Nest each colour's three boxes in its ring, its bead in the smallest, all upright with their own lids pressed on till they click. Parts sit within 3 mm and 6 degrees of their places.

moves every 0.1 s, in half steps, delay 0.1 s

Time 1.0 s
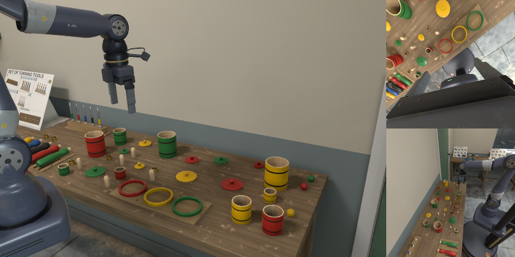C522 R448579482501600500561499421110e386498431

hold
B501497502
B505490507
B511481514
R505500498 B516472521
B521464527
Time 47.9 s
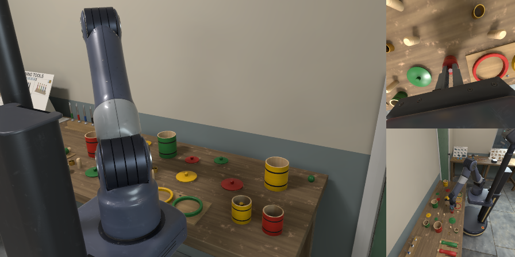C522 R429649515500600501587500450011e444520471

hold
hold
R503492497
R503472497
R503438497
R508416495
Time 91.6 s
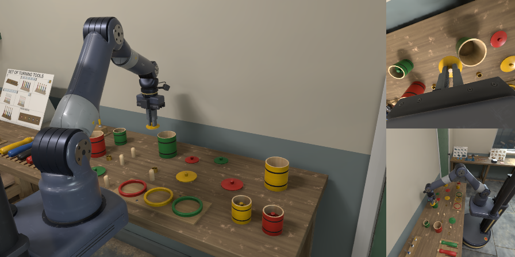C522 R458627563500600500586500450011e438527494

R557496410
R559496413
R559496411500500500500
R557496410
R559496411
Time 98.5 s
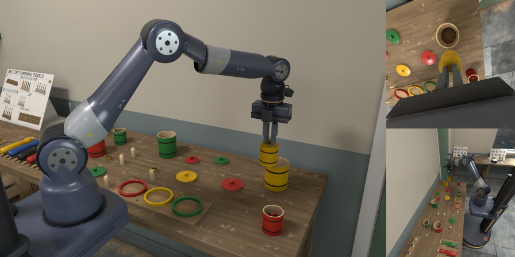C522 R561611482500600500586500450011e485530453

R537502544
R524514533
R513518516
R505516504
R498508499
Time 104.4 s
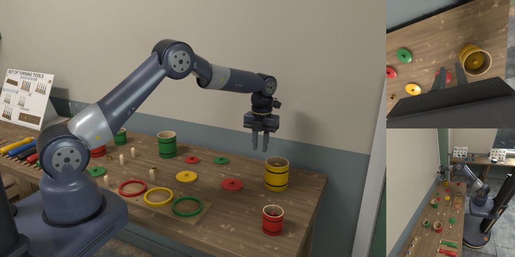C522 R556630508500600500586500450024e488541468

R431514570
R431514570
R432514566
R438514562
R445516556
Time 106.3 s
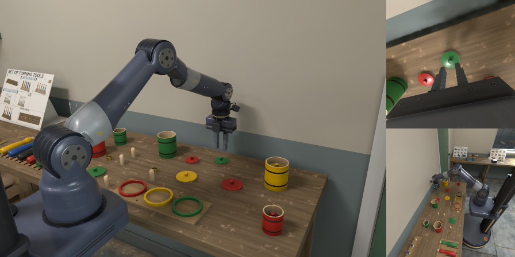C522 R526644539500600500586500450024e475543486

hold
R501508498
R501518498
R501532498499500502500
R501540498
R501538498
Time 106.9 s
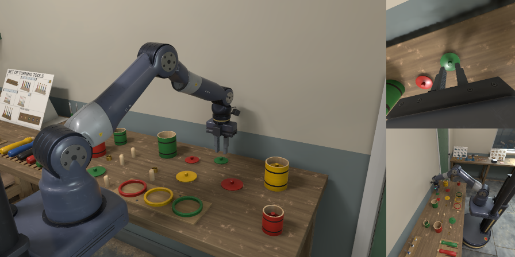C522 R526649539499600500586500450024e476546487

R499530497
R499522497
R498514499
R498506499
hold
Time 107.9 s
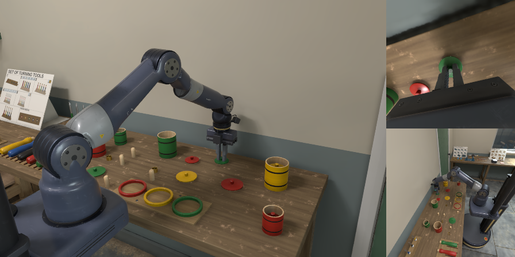C522 R526656539499600500586500450012e478551489

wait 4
R498482499
R496460500
R490432503
R482414508
R464410516
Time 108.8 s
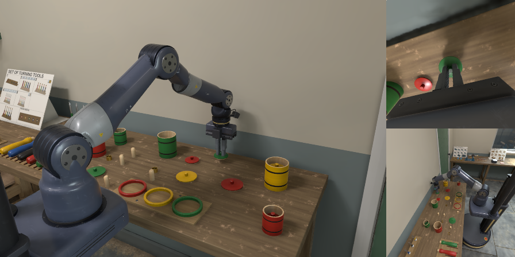C522 R526648539500600500586500450011e476546487

R446418524
R428434533
R417454539
R409472543
R405486543
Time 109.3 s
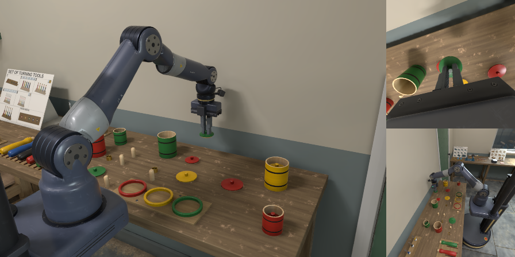C522 R507628548500600500586500450011e461532488

R402492544
R405494543
R405496543
R405496541
R405496543
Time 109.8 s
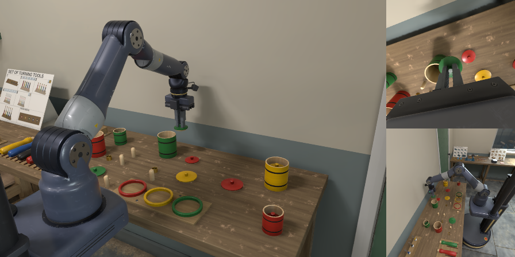C522 R481626560500600500586500450011e448530493

R405496543
R404496545
R404496545
R405496543
R405496543
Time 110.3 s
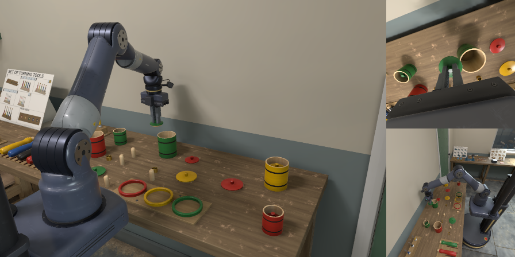C522 R454626573500600500586500450011e436532499

R405496543
R406496544500500500500
R407498542
R413502538
R423504535
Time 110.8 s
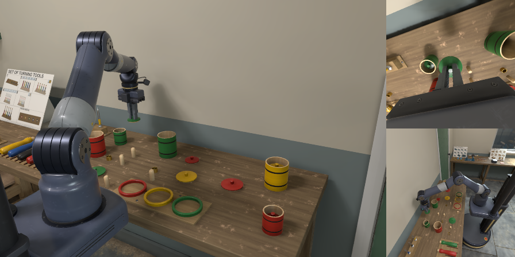C522 R431625584500600499586500450011e426539505

R433506530
R449512521
R465520514
R483520506
R494516500
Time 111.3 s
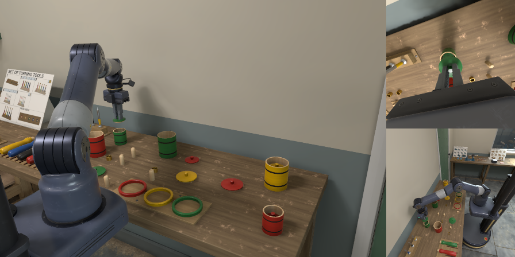C522 R414629592500600500586500449011e417548511

R501508498
hold
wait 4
R501498496
hold
R501496496
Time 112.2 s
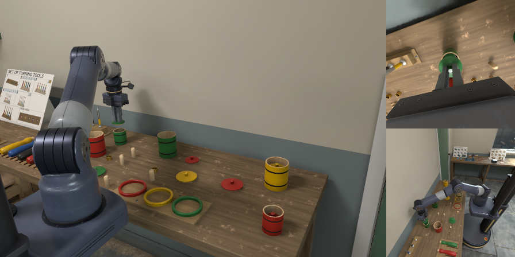C522 R413631592500600500586500450011e417549512

hold
hold
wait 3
R501506498
R501516498
R501526498
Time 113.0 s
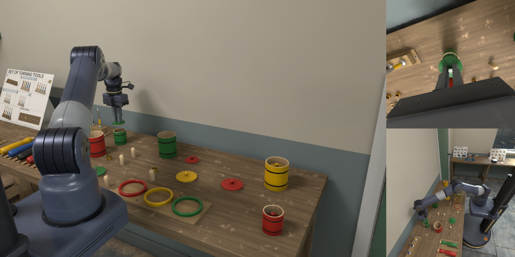C522 R413633592500600500586500450011e417550512

R499530497
R499526497
R501518498
R501512498
R501510496
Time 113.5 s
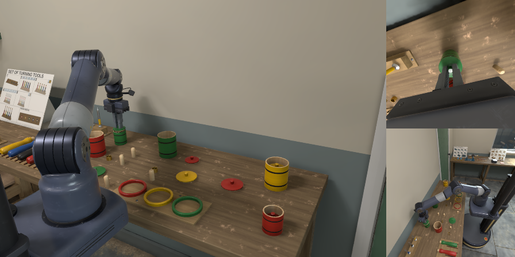C522 R413640593500600500586500450011e417553513

R501508498
R501510498
R501512498
R501516496
hold
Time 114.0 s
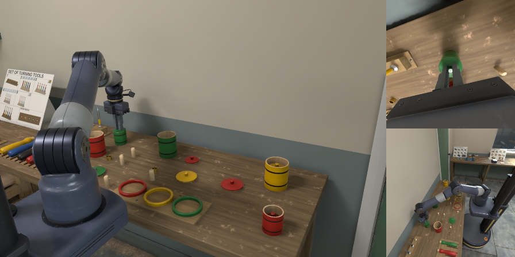C522 R413641593500600500586500450011e417554514

hold
R501496498
R501472496
R503434497
R508404495
R525402484
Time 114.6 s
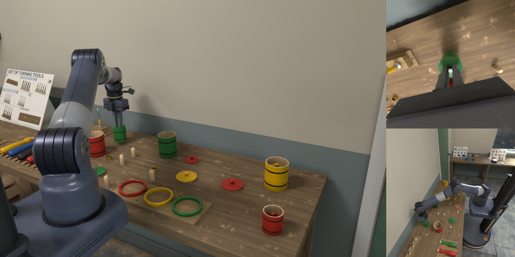C522 R414632592500600500586500450011e417548511

R545414470
R568436457
R586458449
R591472445
R594478444
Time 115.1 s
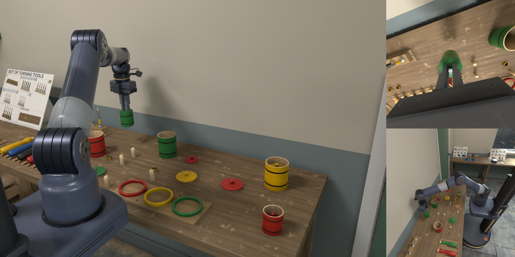C522 R428615584500600500586500450011e424535503

R592480443
R594480444
R591480445
R589482446
R580486451
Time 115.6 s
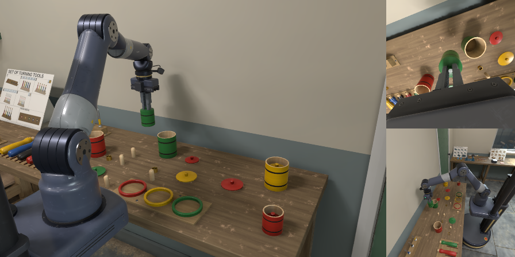C522 R453610569499600500586500450011e435524492

R568494457
R551506466
R537516476
R519520488
R507518494
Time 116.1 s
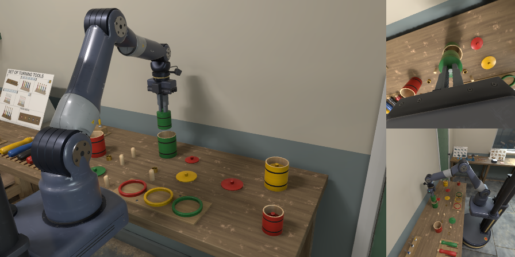C522 R470611559500600500586500450011e442521487

R499510497
hold
hold
hold
hold
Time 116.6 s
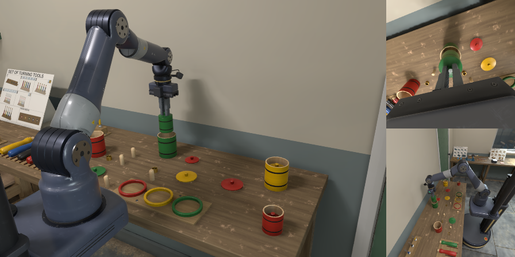C522 R471614559500600500586500450011e443522487

hold
hold
hold
hold
R499508497
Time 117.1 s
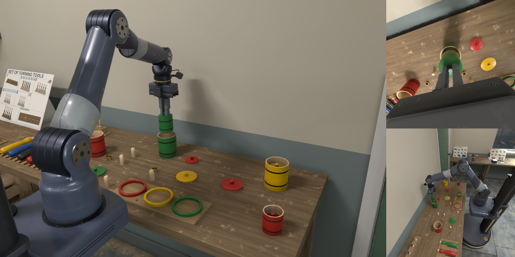C522 R471614559500600500586500450011e443522487

R499522497
R499542497
R501556498
R501562496
R500560496
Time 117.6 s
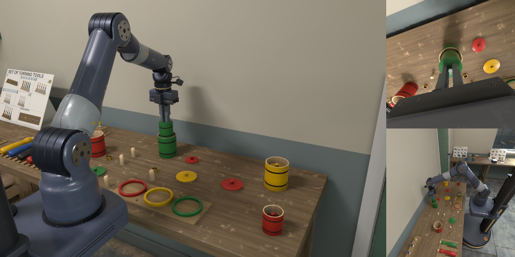C522 R471622559500600499586500450011e444525490

R500554496
R499546497
R499538497
R501528498
R501520498
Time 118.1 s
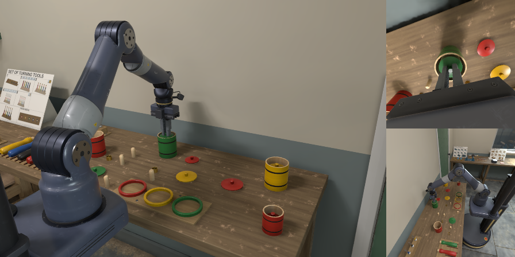C522 R471638559500600499586500450011e446531495

R501512498
hold
R500500496
hold
hold
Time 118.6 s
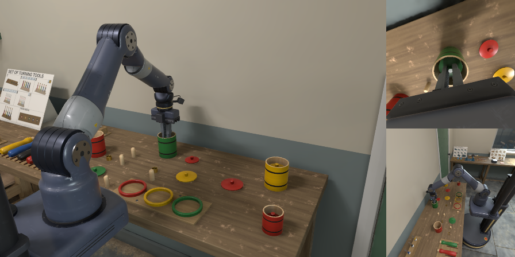C522 R471640559500600500586500450011e446532496

R501498498502500501510
R501498498502500501507
hold
hold
hold
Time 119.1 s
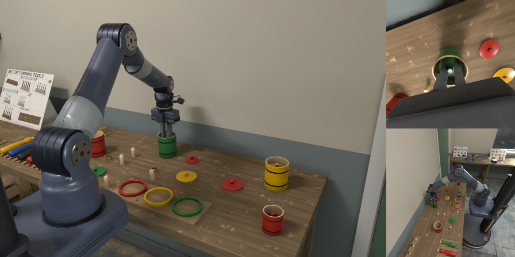C522 R471640559499600500586501450018e447532496

hold
R499482497
R501462498
R509448493
R523448483
R547462466
R570484451500500500506
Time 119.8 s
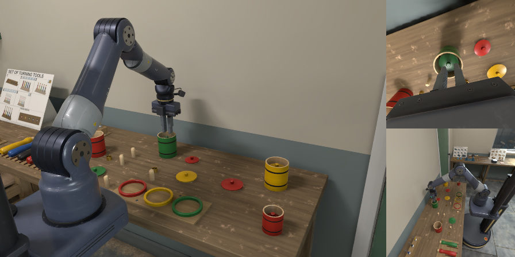C522 R473631557500600501586501450018e446527492

R580504447
R578518446
R564532454
R549542465
R529544479
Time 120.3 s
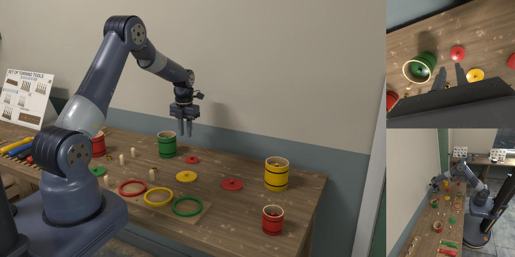C522 R492633545499600501586501450024e456527486

R515542489
R504532495
R501520496
R499510497
hold
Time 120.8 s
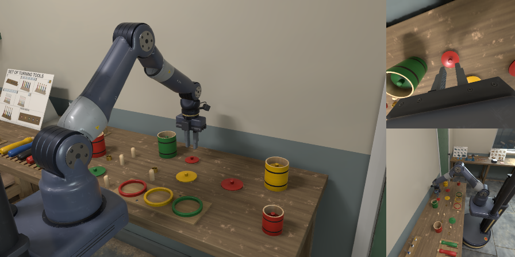C522 R497643542499600500586501450024e461532488

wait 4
R498498499
hold
hold
hold
R499508497
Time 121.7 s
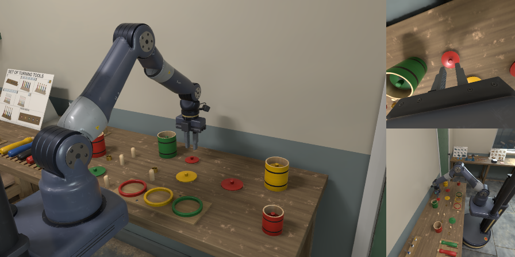C522 R497644542500600500586501450024e461532488

R498518499
R498530499
R500538500
R501538498
R499532497
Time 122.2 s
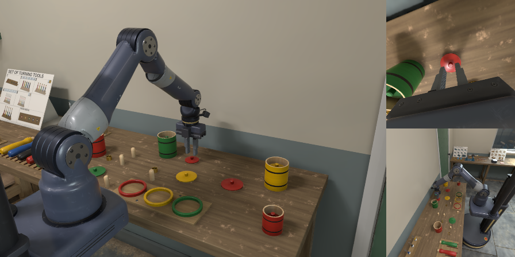C522 R497651542499600500586501450024e462535490

R499522497
R499514497
R501506498
hold
hold
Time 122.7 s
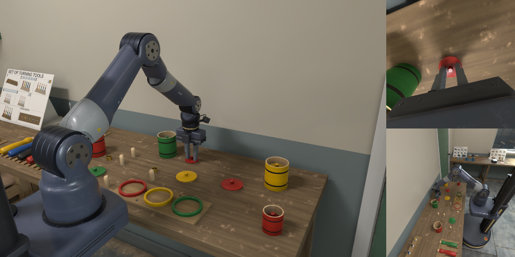C522 R497656542499600500586501450024e463539492

R499498497500500500475
hold
hold
hold
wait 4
R500482500
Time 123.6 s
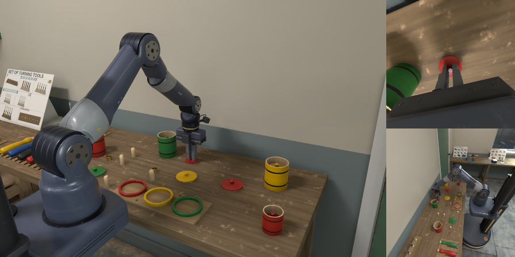C522 R497656542499600500586501450011e463539492

R501460498
R502434494
R505418487
R516416470
R527430450
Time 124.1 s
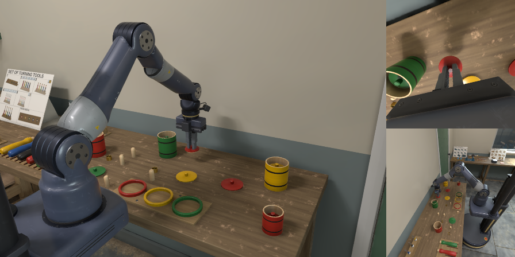C522 R497641540500600501586501450011e461531487

R539452429
R545474414
R548486407
R550490408
R549492410
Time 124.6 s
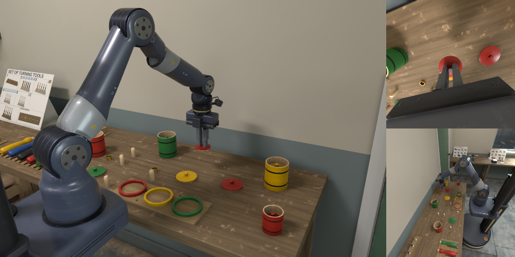C522 R509632519499600501586501450011e463521474

R547490409
R548490407
R550490408
R550492408
R548492407
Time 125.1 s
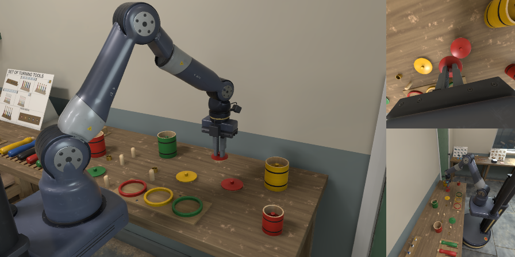C522 R523629494499600501587501450011e468518461

R548492407
R549492410
R550492408
R550492408
R550490408
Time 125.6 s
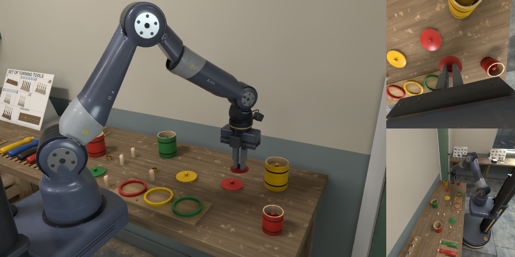C522 R538627467499600500586501450011e475518446

R547492409
R546494413
R544494416
R539498425
R533504435501500498500
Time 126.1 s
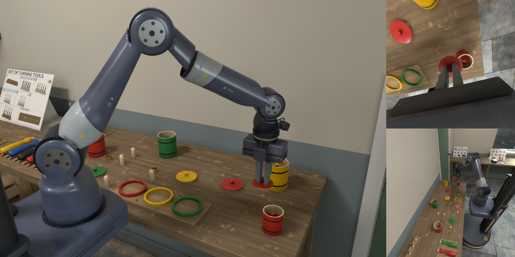C522 R550626445499600500586501450011e480520437

R524514453
R516522470
R508522486
R502518494
R498508499
